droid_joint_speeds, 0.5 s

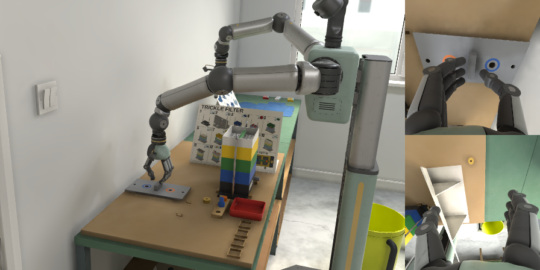R joints 130 39 -137 88 -71 30 -140, 583 -346 329, 0 -1 -100, 2 -100 1, 126, tips 0 -74 145, 23 73 147, 0 73 147, -23 73 147. L joints 90 20 -126 52 -60 21 -52, 669 266 80, 0 0 -100, 100 1 0, 27, tips 0 23 145, 23 -21 147, 0 -22 147, -23 -21 147. Torso joints 774. Base. Camera 77 1702 739, 26 -92 -29, -96 -29 4

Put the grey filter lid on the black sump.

[0.00, 0.00, 0.00, 0.00, 0.00, 0.00, 0.00, 0.00, 0.000, 0.000, 0.000, 0.000, 0.000, 0.000, 0.000, 0.000, 0.000, 0.000, 0.000, 0.000, -0.11, -0.06, -0.03, -0.14, 0.07, 0.03, -0.04, 0.76, 0.000, 0.000, 0.000, 0.000, 0.000, 0.000, 0.000, 0.000, 0.000, 0.000, 0.000, 0.000, 0.000, 0.000, 0.000, 0.000]
